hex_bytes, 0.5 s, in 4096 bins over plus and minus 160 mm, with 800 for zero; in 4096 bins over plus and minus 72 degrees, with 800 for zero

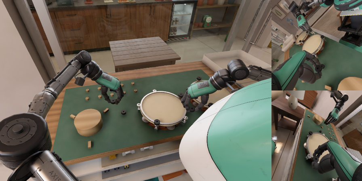R 237 456 426, 1 100 -1, -98 1 21, 17, tips 15 30 124, 25 62 126, 7 64 125, -10 43 56, -22 41 51. L -108 456 479, -1 100 -1, -100 -1 0, 17, tips 15 -29 124, 24 -62 125, 6 -61 125, -10 -42 56, -22 -41 51. Base. Camera 569, -1 64 77, 100 1 0

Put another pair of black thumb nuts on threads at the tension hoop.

82388187480380884DF938008008008008008008008008008008008008008008007735507FD80C8025CFF9D800800800800800800800800800800800800800800800800800800
